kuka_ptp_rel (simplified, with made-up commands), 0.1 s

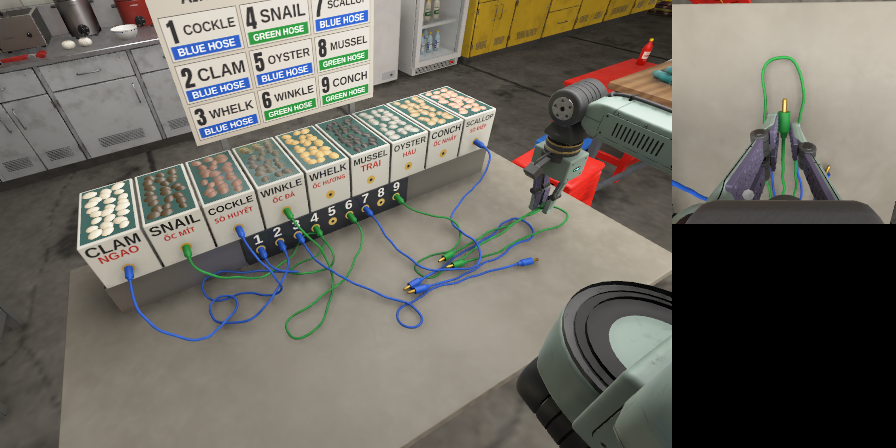R joints 97 98 -87 95 93 -92 90, 572 -428 68, -1 -10 -99, -100 3 0, 13. Torso joints 621. Base. Camera 213 266 608, 68 -31 -67, -47 -88 -6

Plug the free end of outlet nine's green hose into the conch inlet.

PTP_REL {A1 -0.12, A2 0.56, A3 1.00, A4 -0.02, A5 0.44, A6 -0.62, A7 -1.56}
GRIP(0.0)
